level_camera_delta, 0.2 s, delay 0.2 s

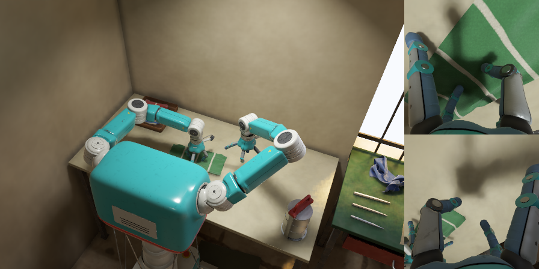R 203 1325 1179, 1 100 0, -41 1 -91, 50, tips 0 -32 123, 96 0 108, 0 32 123, -96 0 108. L -28 1448 1272, 0 100 0, 95 0 -31, 48, tips 0 30 123, 93 0 112, 0 -31 123, -96 0 109. Base. Camera 1460, 0 71 71, 100 0 0

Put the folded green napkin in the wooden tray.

R500500500500500500499t500500500i500500500m500500500r500500500 L500503500500500500489t500494500i503500497m500506500r500500500 B500500500
